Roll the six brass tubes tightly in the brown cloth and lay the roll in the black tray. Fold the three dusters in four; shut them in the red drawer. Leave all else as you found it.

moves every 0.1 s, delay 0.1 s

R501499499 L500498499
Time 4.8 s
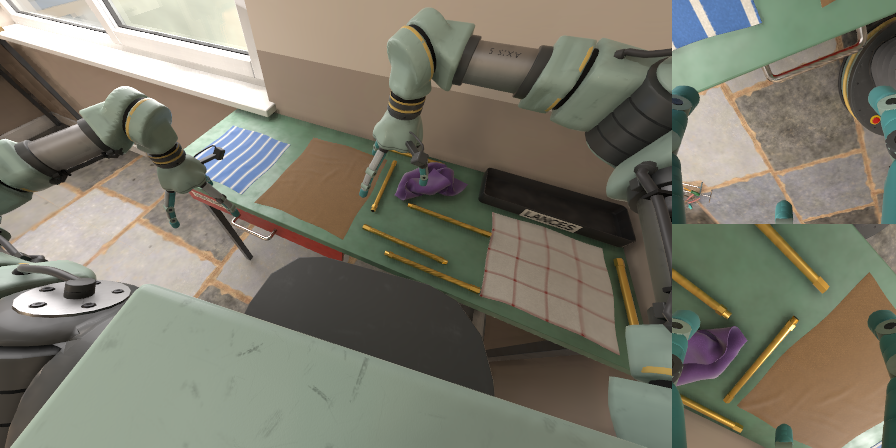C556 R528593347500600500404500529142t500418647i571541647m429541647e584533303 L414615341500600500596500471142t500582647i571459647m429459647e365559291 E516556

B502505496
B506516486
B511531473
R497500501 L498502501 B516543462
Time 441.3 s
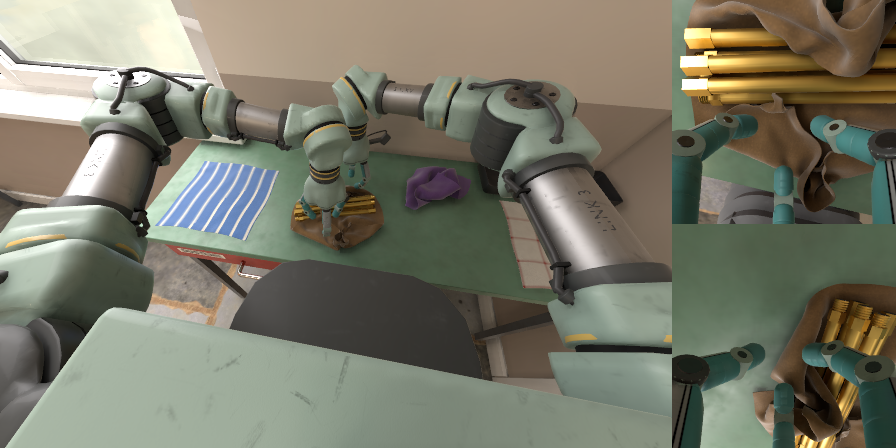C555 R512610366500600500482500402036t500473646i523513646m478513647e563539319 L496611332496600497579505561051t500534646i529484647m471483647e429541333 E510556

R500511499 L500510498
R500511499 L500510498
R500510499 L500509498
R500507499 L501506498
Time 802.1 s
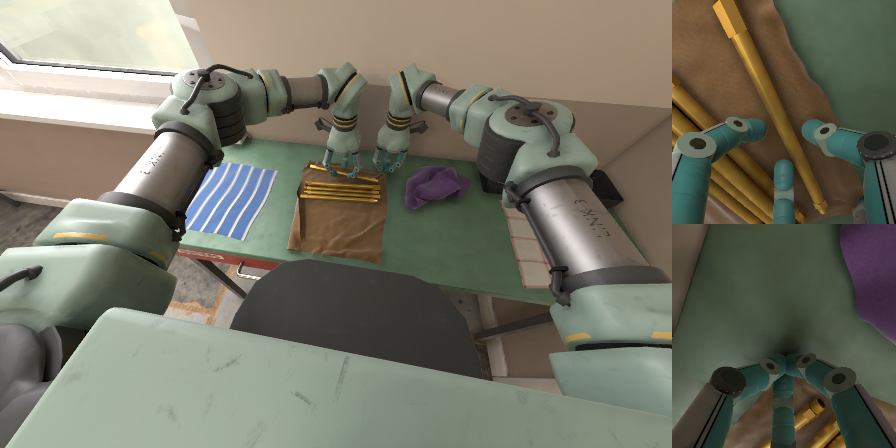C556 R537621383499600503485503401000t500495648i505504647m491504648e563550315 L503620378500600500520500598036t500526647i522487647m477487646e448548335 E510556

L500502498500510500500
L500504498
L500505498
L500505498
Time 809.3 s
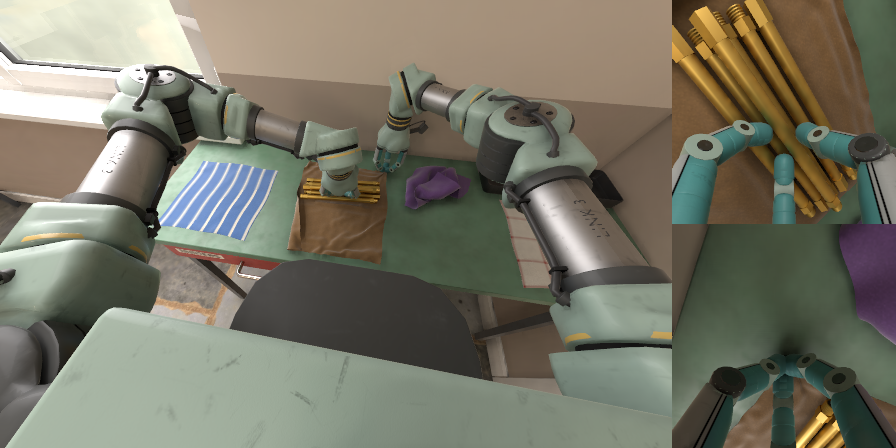C557 R537622385499600503485503401000t500495648i505504647m491504648e563551318 L501618359504590543509456590024t500520647i517490646m483490646e431547335 E510556

L500498497
Li502500501
Li501500501m499499501
Li499500500m502500500
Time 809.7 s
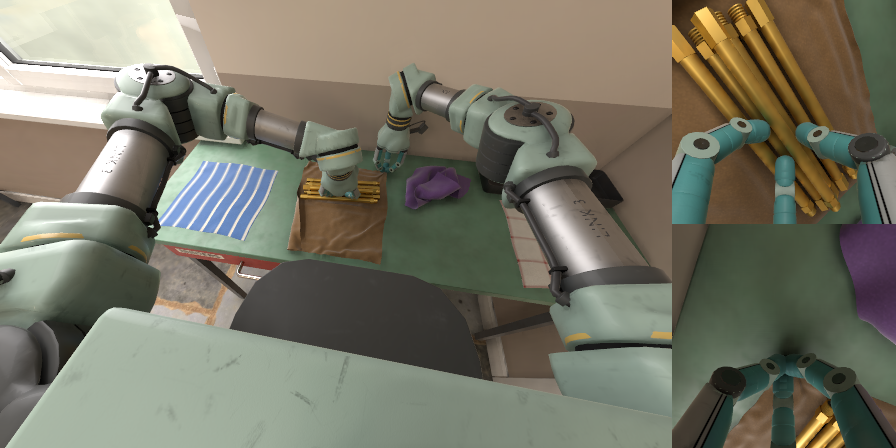C557 R537622385499600503485503401000t500495648i505504647m491504648e563551318 L501618359504590543509456590027t500520647i520490647m480490647e431547335 E510556

Li498500500
Li497500500m503501499
hold
Li498501500
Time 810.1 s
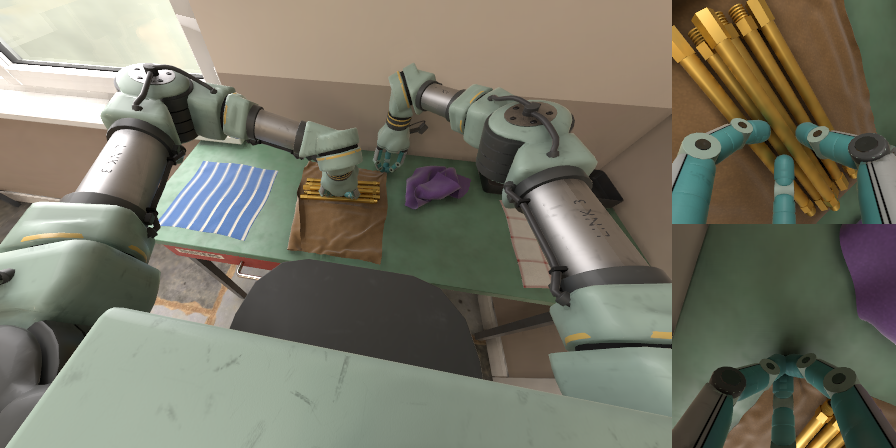C557 R537622385499600503485503401000t500495648i505504647m491504648e563551318 L501618359504590543509456590025t500520647i519490647m482490647e431547335 E510556

hold
Li498500499
Li499500499
L500498499
L499494496i501500500
L497489493499500500500
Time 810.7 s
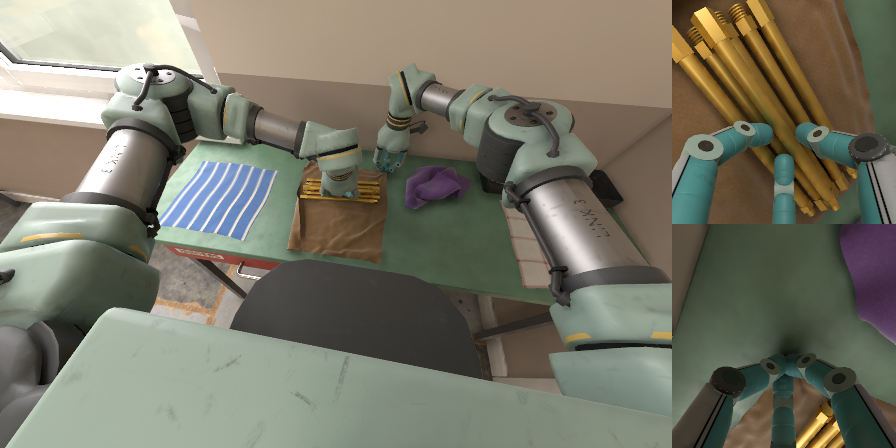C557 R537622385499600503485503401000t500495648i505504647m491504648e563551318 L501618359504590543509456590023t500520647i516490646m483490647e431547335 E510556

L491486486496501500500
L487486482493502501500
L487490484493502501500
hold
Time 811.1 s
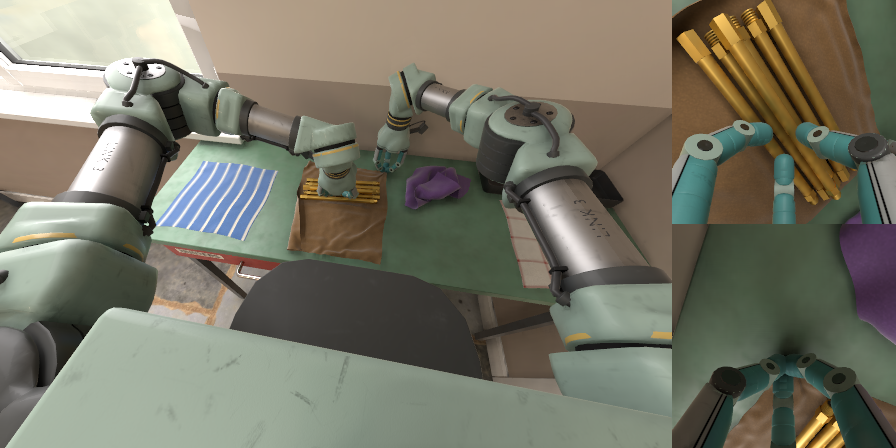C557 R537622385499600503485503401000t500495648i505504647m491504648e563551318 L499615355505591541510459591024t500520647i517490646m483490647e428545335 E510556

L497497495498500500500
hold
hold
hold
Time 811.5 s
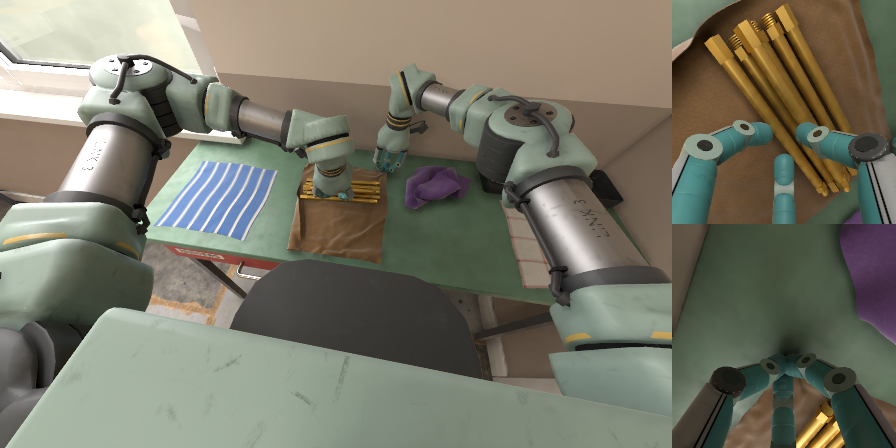C557 R537622385499600503485503401000t500495648i505504647m491504648e563551318 L497614353505593537511463592024t500520647i517490646m483490647e426544334 E510556

L492498491495501501500t500504500i504498500m496498500
L484496482491502501500
L478496474488502501500
L477497470488502501500
L478500468490502502500
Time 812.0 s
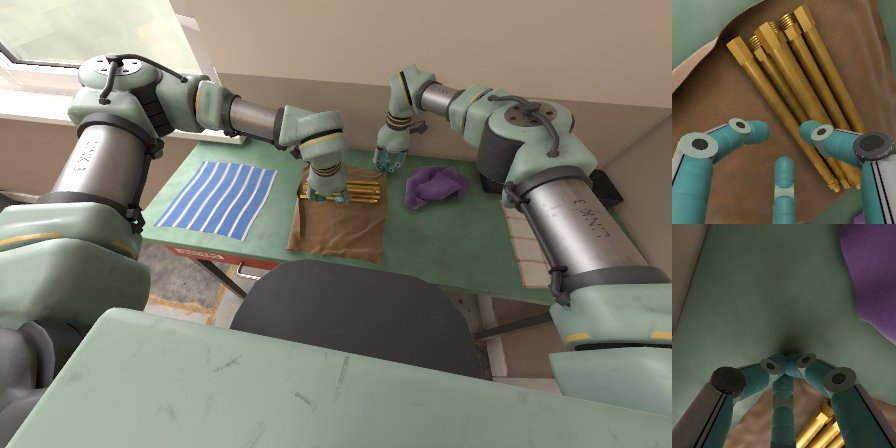C557 R537622385499600503485503401000t500495648i505504647m491504648e563551318 L493613349504595530512469594031t500524647i520489646m479488647e422543333 E510556

L480502467492502502500
L482504466493501502500
L483505465494501501500
L483505464494501501500
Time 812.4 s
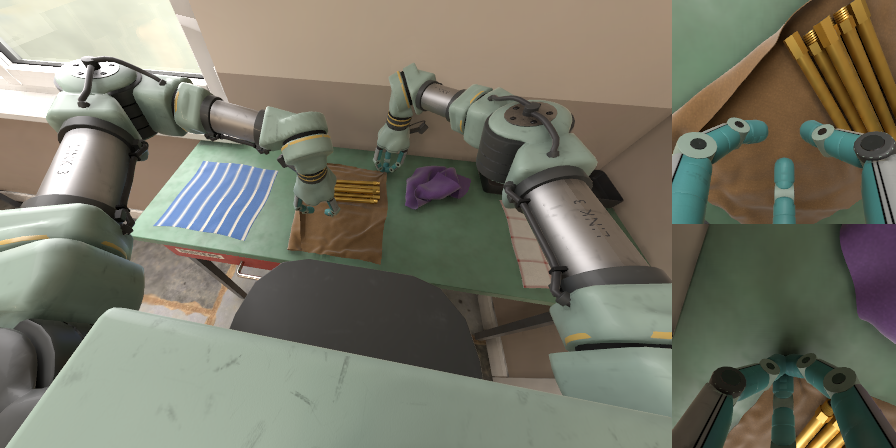C557 R537622385499600503485503401000t500495648i505504647m491504648e563551318 L487614339503598521514479597032t500524647i521488646m479488647e416544332 E510556

L483505465494501501500
L486504470495500501500
L489503476496500501500
L493502485
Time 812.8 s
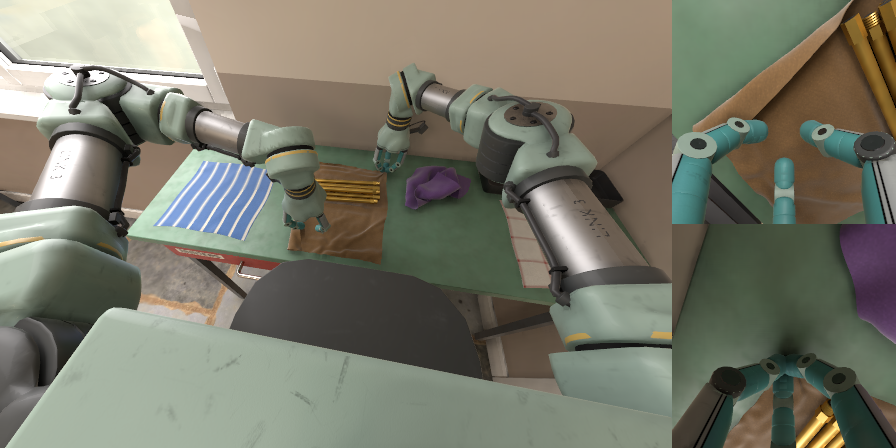C557 R537622385500600503485503401000t500495648i505504647m491504648e563551318 L481616328503599515515485598032t500524647i521488646m479488647e412546330 E510556

hold
hold
hold
hold
L501500499
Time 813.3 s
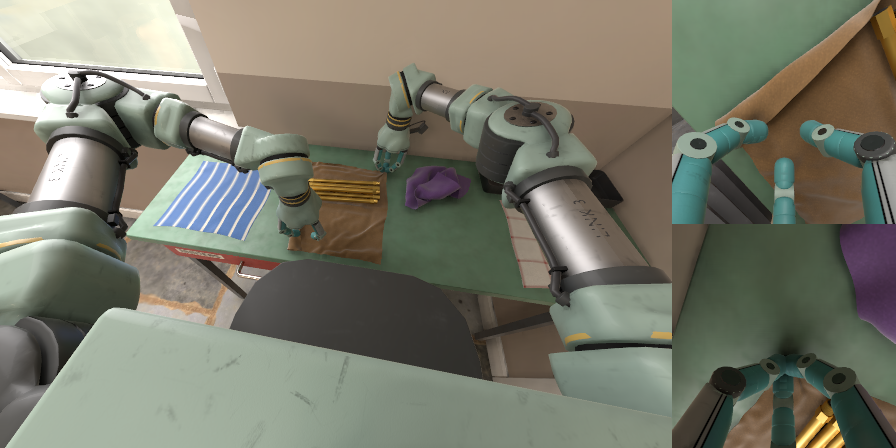C557 R537622385500600503485503401000t500495648i505504647m491504648e563551318 L479617325502599512515487598032t500524647i521488646m479488647e411547330 E510556

L501502499e501501500
L501506499e501502501
L500508499
L500509499
L500511498
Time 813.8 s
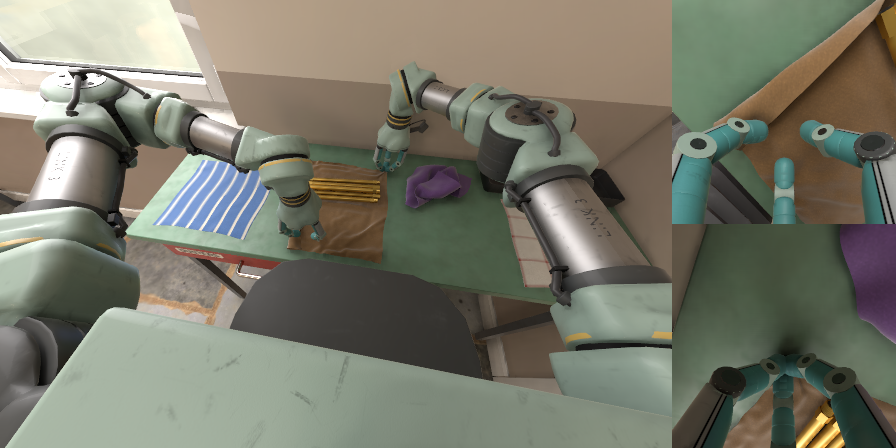C557 R537621385500600503485503401000t500495648i505504647m491504648e563550318 L480617325502599512515487598032t500524647i521488646m479488647e411546330 E510556

L500510498
L501507499
hold
hold
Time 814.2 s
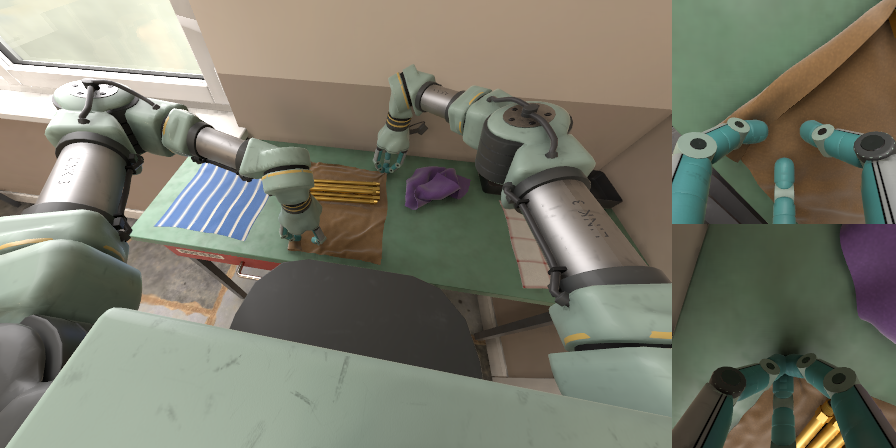C555 R541616386499600503486503401000t500495648i505504647m491504648e568545319 L484616325502599512514487598032t500524647i521488646m479488647e416544329 E510556

L500499499
hold
Li501499501
hold
Lt500509500i509494501m493495500
L499499500t500517500i518489500m486491500
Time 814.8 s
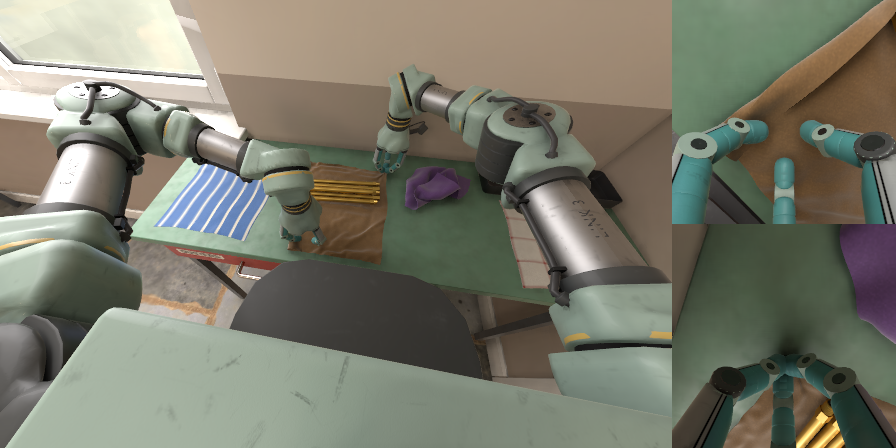C555 R541616386499600503486503401000t500495648i505504647m491504648e568545319 L484616325502599512514487598032t500524647i521488646m479488647e416544329 E510556

L498499501t500524500i528483499m479488500
L497499502t500524500i534480497m478487500
L496500502i530482496m479488500
L496500502i523487496m483490499
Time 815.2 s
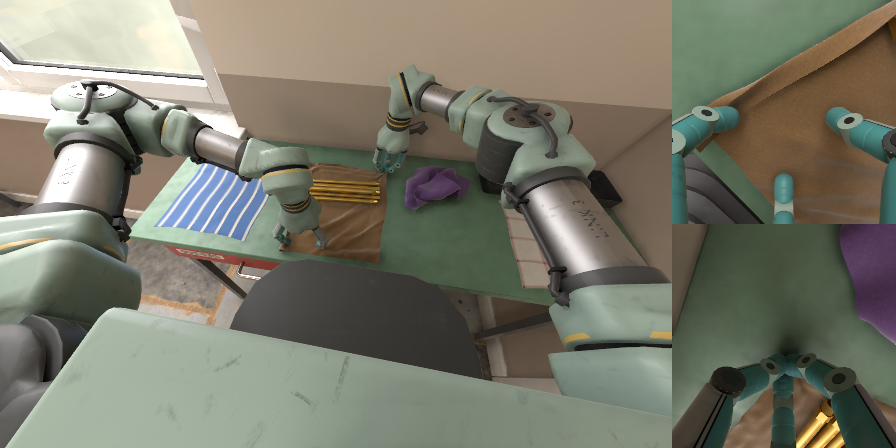C555 R541616386499600503486503401000t500495648i505504647m491504648e568545319 L484616325502599513514487598086t500551647i548472646m460476647e415543329 E510556

L497500502i508495498m487492499
L497500501i493505503m491494499
L497500501i487508504
L497499501i487508503m498498500
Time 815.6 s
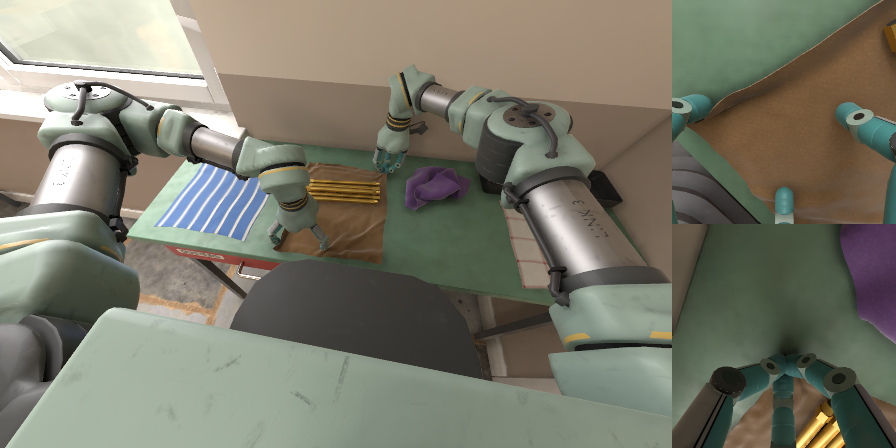C555 R541616386499600503486503401000t500495648i505504647m491504648e568545319 L483616326502599512514487598107t500555647i558466644m446470646e414544328 E510556

L497499501m500499500
L498499502i493504501m503501501
L497499502500500500500i495503501m506503501
L497499503i495503501m507504501
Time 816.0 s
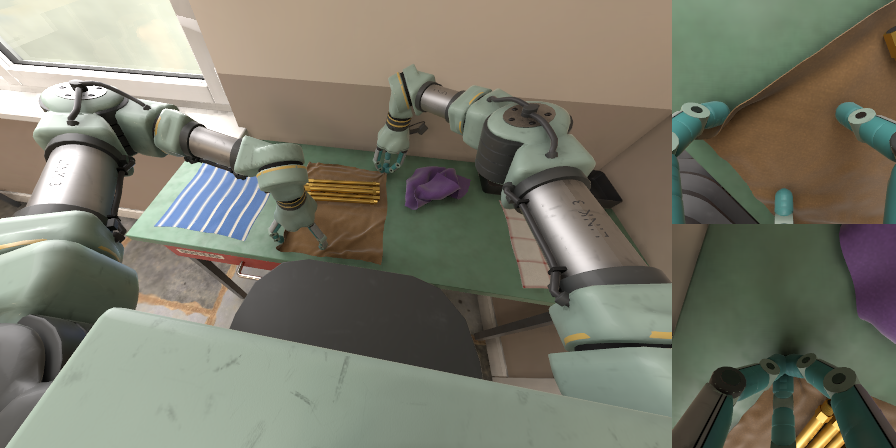C555 R541616386499600503486503401000t500495648i505504647m491504648e568545319 L481616327502599512514488598101t500555647i549471646m446469646e413543328 E510556

L497499503m507504501
L497499503m506503500
L497499502i499501500m504503500
L497499502i500501500m503502500
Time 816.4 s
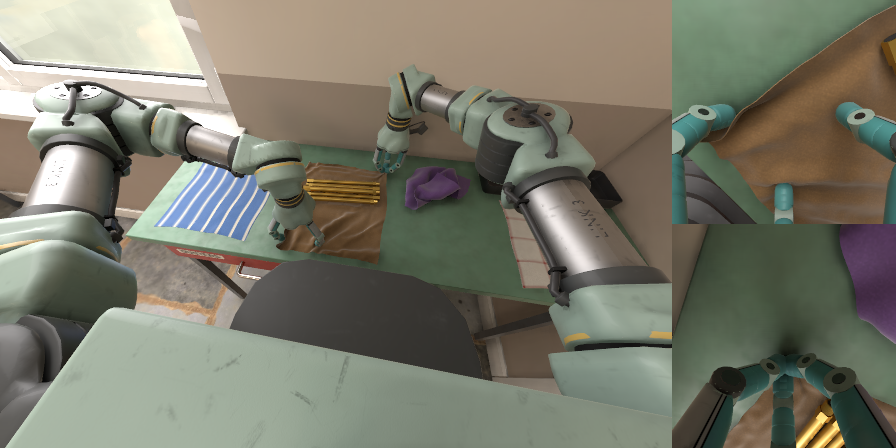C555 R541616386499600503486503401000t500495648i505504647m491504648e568545319 L480616328502599512514488598092t500556647i545473647m453473647e411543327 E510556

L497499502i502500500m499500500
L497499502m498499500
L497499502i503499500
L497499502m499499500
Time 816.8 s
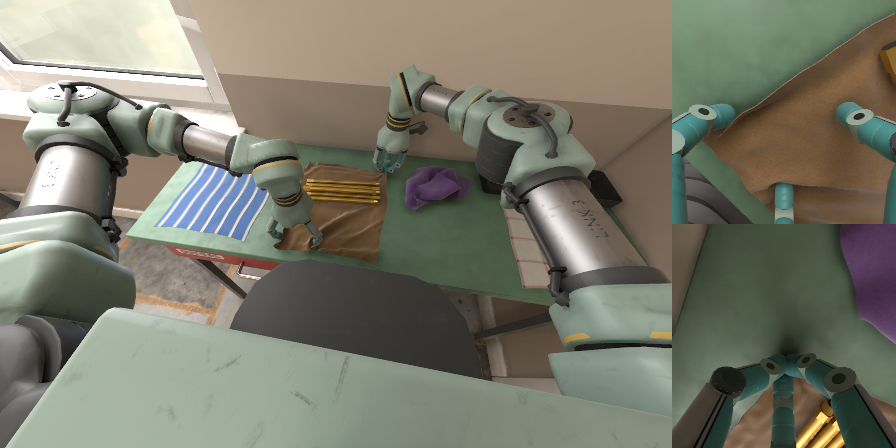C555 R541616386499600503486503401000t500495648i505504647m491504648e568545319 L479616329502599512514488598092t500556647i545474647m453473647e410543327 E510556

L497499501i503499500
hold
hold
Li502499499
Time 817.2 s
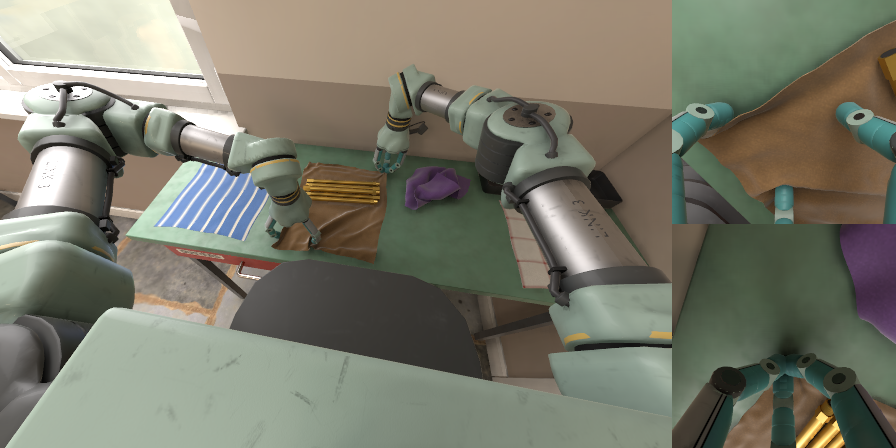C555 R541616386499600503486503401000t500495648i505504647m491504648e568545319 L478616329502599512514488598094t500556647i547473647m452473647e409543326 E510556

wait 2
Li500500501
L501498500i499500501
L499493501
L497486504i499500500
L496477510
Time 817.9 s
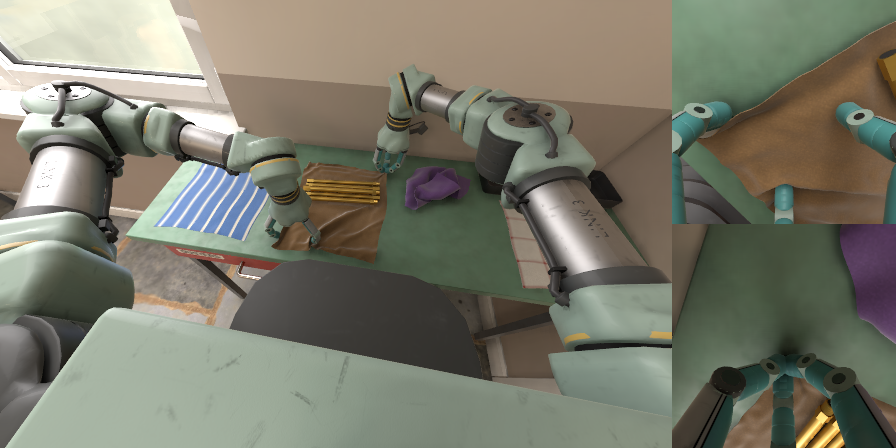C555 R541616386499600503486503401000t500495648i505504647m491504648e568545319 L478615330502599512514488598095t500556647i548472647m452473647e409543326 E510556

L497473516
L498477515
L500486510
hold
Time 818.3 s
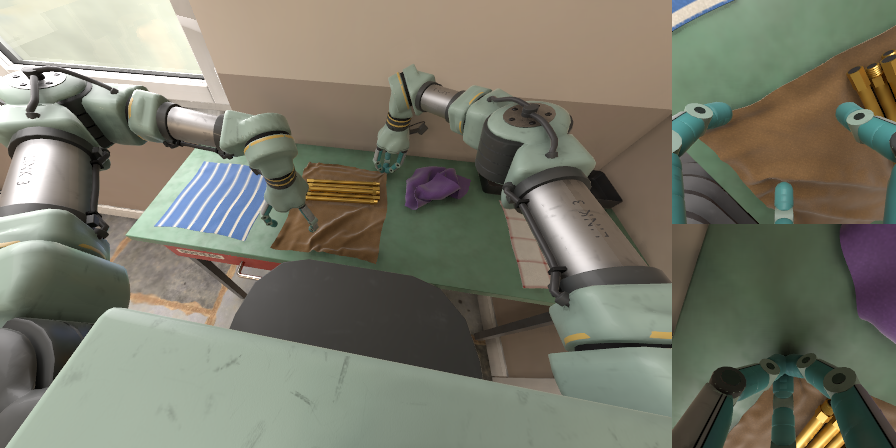C555 R541616386500600503486503401000t500495648i505504647m491504648e568545319 L477608334502599512514488598095t500556647i548472647m452472647e407538325 E510556

hold
hold
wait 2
L501494511499500500500t500497500i497502500m504502500
L502491524t500489500i490506500m510506500
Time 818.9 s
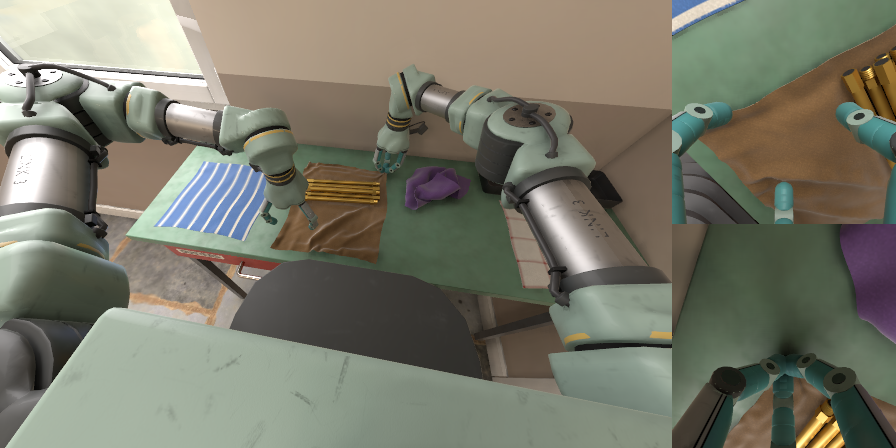C555 R541616386499600503486503401000t500495648i505504647m491504648e568545319 L477608335502599512514488598095t500556647i548472647m452472647e407537324 E510556

L503490537498500500500i490506500m510506500
L503492542t500490500i490506500m510506500
L503495544498500501500t500488500i490506500m510506500
L504496545498500501500t500488500i490506500m509505500
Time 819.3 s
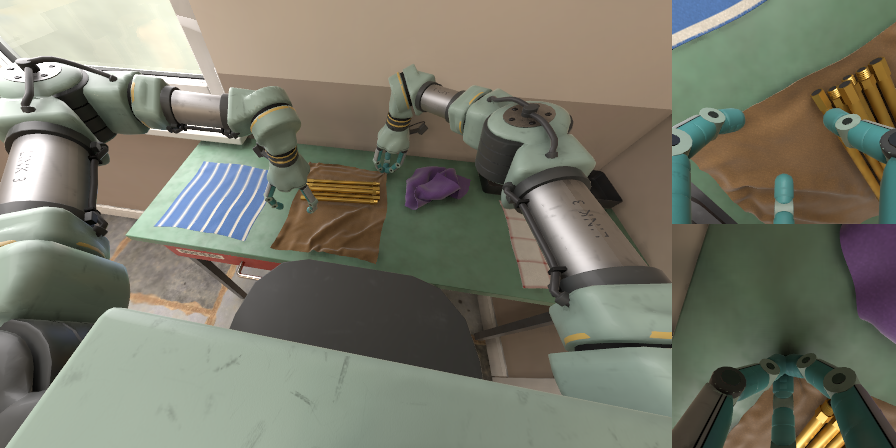C555 R541616386500600503486503401000t500495648i505504647m491504648e568545319 L477606346502599510514490598070t500544647i538478647m463479647e408536325 E510556

L504497545498500501500t500492498i489506498m510506498
L504497545498500500500t500497500i498501500m502501500
L504497545498500500500t500492498i492505498m508505498
L503498545498500500500t500483495i482510493m518510493
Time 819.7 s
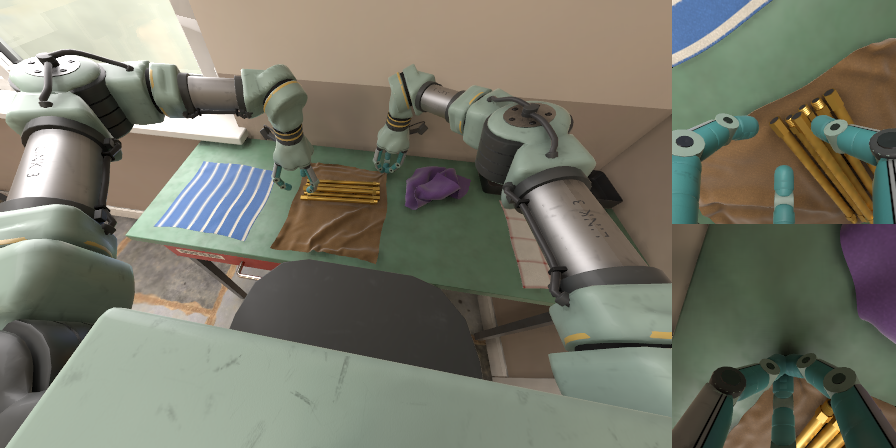C555 R541616386499600503486503401000t500495648i505504647m491504648e568545319 L478605360501600507514493599050t500534646i528484646m472484646e413535327 E510556

L504498545498500501500t500497499i495503499m505503499
L504500544498500501500t500506502i506497502m494497502
L505503544
L505507543499500500500
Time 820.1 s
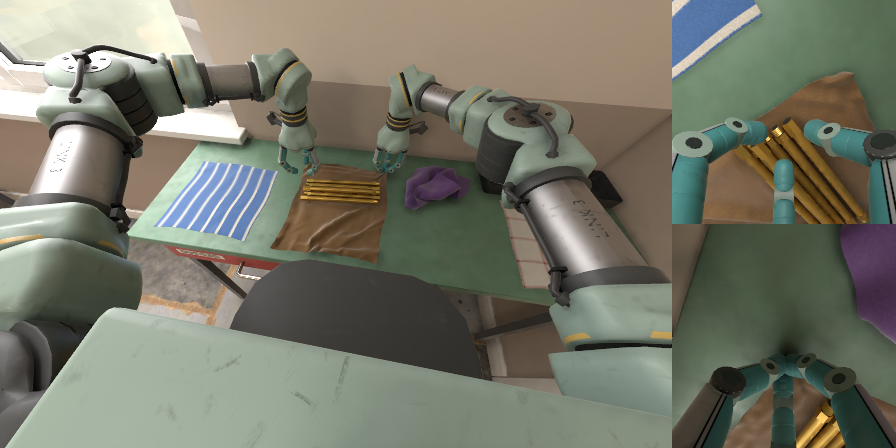C555 R541616386500600503486503401000t500495648i505504647m491504648e568545319 L479605374501600504514496599040t500530646i524487645m476487645e421535330 E510556

L506511542i503498501m497498501
L506513540
L506513534
L505510527
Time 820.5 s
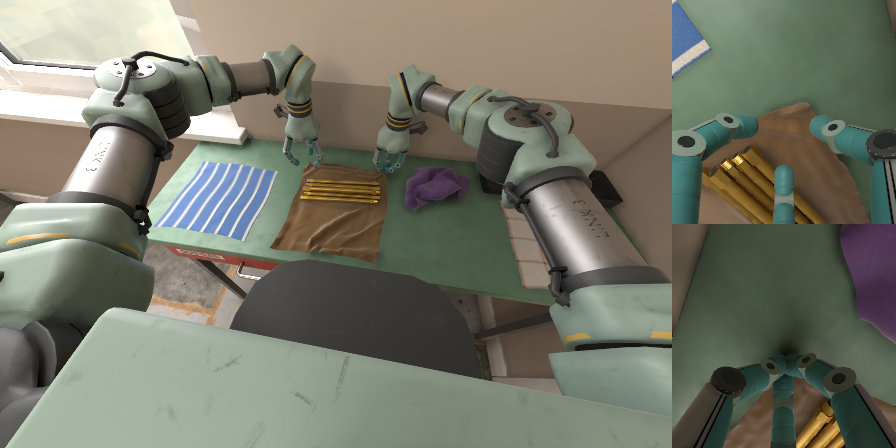C556 R538623381500600503484503401000t500495648i505504647m491504648e563552313 L477616385501600502517497599050t500533647i529484647m471484647e427545332 E510556

L504506516
hold
hold
hold
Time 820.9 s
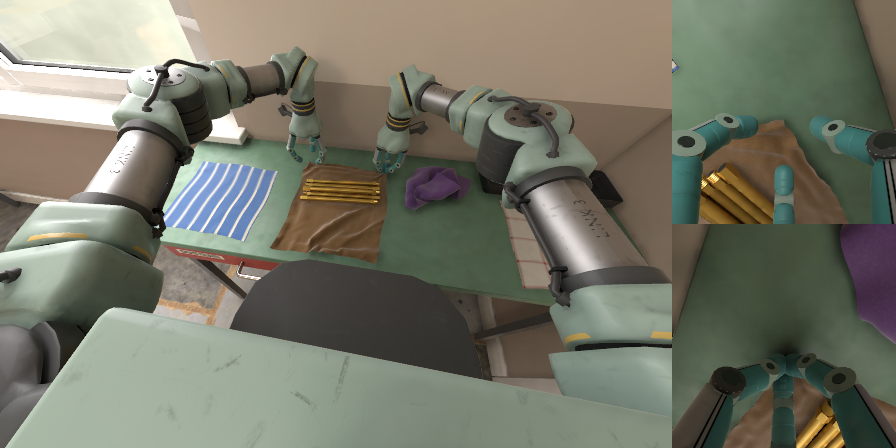C556 R538623381500600503484503401000t500495648i505504647m491504648e563552313 L478618390501600503517497599050t500533647i529484647m471484647e435548333 E510556

hold
L500500499
L500502499
L501506498
L502508498
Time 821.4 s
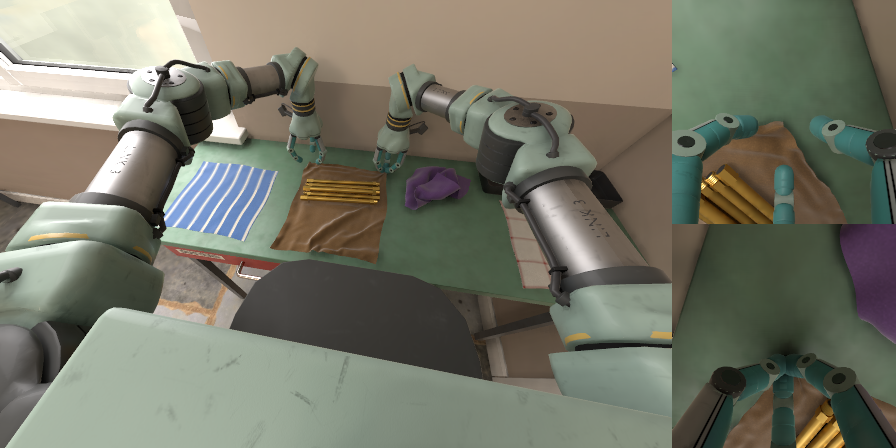C556 R538623381500600503484503401000t500495648i505504647m491504648e563552313 L478619391501600503517497599050t500533647i529484647m471484647e435549333 E510556

L502510498
L502510498
L501508498
L501506498
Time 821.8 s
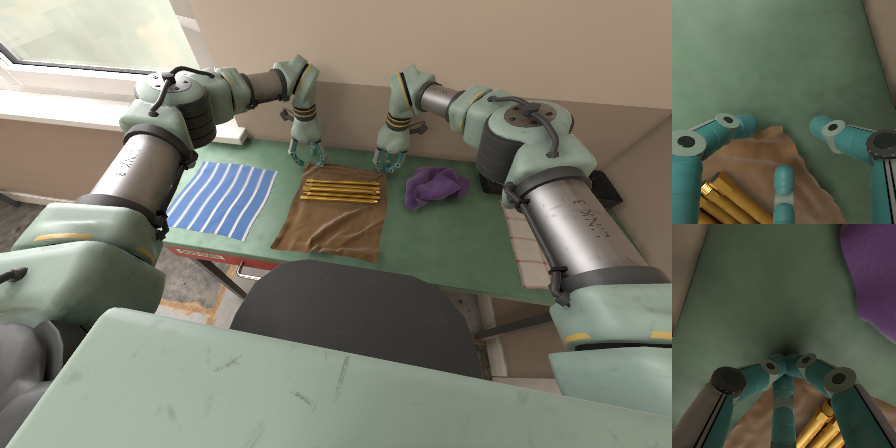C556 R538623381500600503484503401000t500495648i505504647m491504648e563552313 L479622390501600503517497599050t500533647i529484647m471484647e435551333 E510556

hold
hold
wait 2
L500499498t500495500i495503500m505502500
L500499497
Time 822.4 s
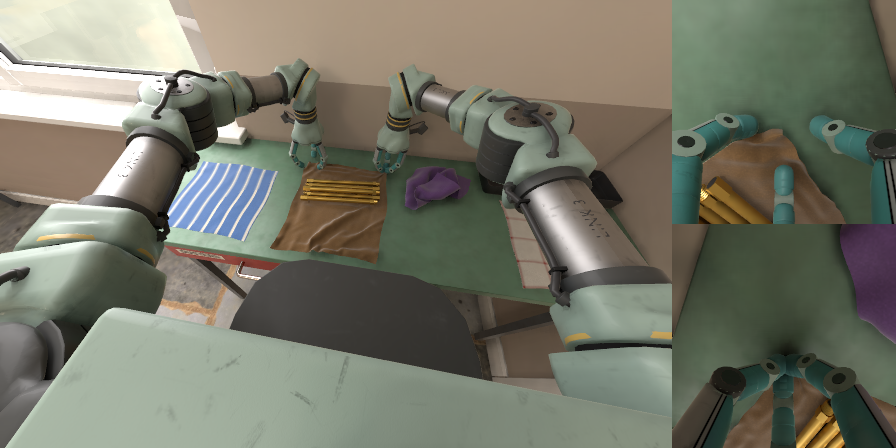C556 R538623381500600503484503401000t500495648i505504647m491504648e563552313 L479624390501600503517497599050t500533647i529484647m471484647e436552333 E510556

Lt500495500i495503500m505503500
L500499496t500495500i495503500m504503500
Lt500495500i495503500m504503500
L500499496t500495500i495503500m505503500
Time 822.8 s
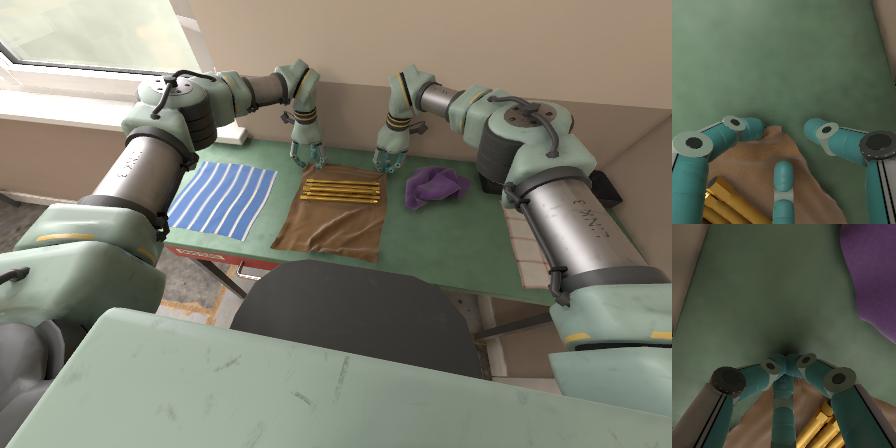C555 R541616386499600503486503401000t500495648i505504647m491504648e568545319 L482617393501600503514497599038t500527647i523487647m476486647e440545335 E510556

Lt500495500i495503500m505502500
L499499497t500495500i495503500m505502500
L499499497t500495500i495503500m505502500
L499499497t500495500i495503500m506503500
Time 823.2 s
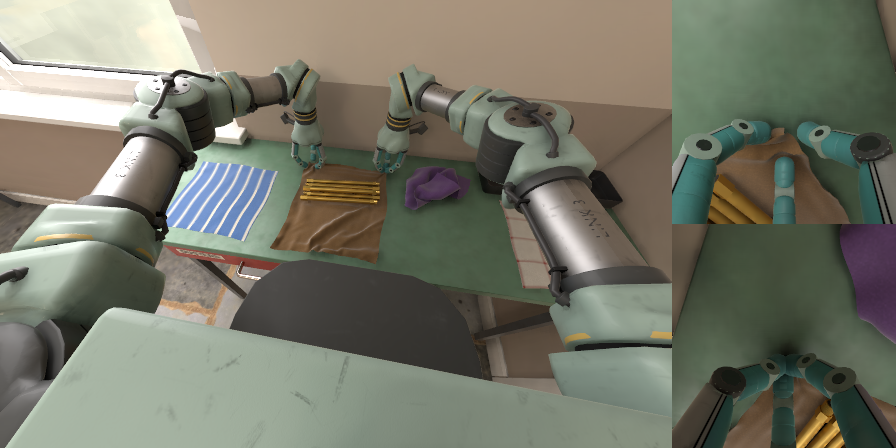C555 R541616386499600503486503401000t500495648i505504647m491504648e568545319 L482617393501600503514497599027t500521647i518490647m480489647e439545335 E510556

L500499496t500495500i495503500m506503500
Lt500495500i495503499m506503499
L500499496t500495500i495503500m507503499
Lt500495500i495503500m507503499
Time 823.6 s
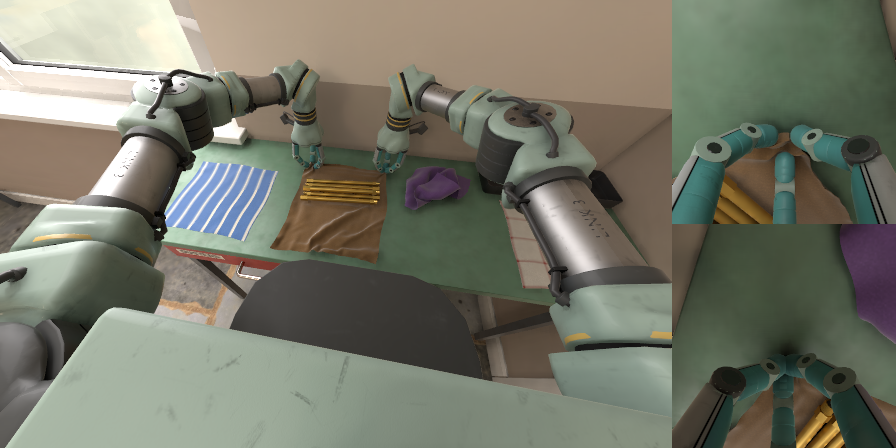C555 R541616386499600503486503401000t500495648i505504647m491504648e568545319 L482617392501600503514497599015t500515647i512493647m484492647e438544335 E510556

L499499497t500495500i495502500
L499499497t500495500i495503500m506502500
L499499497t500495500i495503500m506503500
L499499496t500494499i494504499m507503499
